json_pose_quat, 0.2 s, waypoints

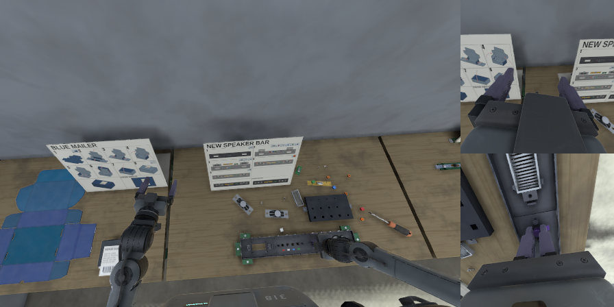R 85 -413 29, 0 0 -100, -100 0 0, 14. L 371 252 312, 89 -6 -46, -15 -98 -15, 94. Base. Head -4 68. Camera 217 -4 945, 38 -3 -93, -7 -100 0
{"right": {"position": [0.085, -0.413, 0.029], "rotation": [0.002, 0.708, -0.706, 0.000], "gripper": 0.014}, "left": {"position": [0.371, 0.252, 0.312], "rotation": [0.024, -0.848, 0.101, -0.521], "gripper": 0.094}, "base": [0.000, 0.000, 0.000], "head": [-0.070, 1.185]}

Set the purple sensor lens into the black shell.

{"right": {"position": [0.085, -0.413, 0.023], "rotation": [-0.003, 0.705, -0.709, 0.000], "gripper": 0.024}, "left": {"rotation": [0.025, -0.851, 0.100, -0.514]}, "base": [-0.001, 0.000, 0.000]}
